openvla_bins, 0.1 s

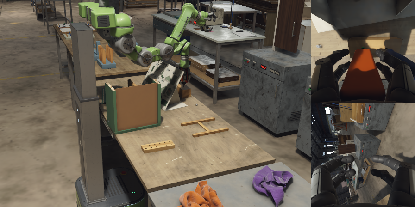R 381 -537 2385, 70 21 68, -34 94 6, 36, tips 19 -26 130, 18 26 130, -18 26 130, -18 -26 130. L 215 -190 2649, 2 92 40, -31 -37 87, 62, tips 19 37 146, 18 -41 146, -18 -37 146, -18 41 147. Base. Camera 988, 0 -92 -39

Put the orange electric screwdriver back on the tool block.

128 128 128 128 128 128 73 128 128 128 128 128 128 128 128 128 128 128 128 128 119 124 128 128 128 123 128 128 128 128 130 128 128 128 128 128 126 128 128 128 128
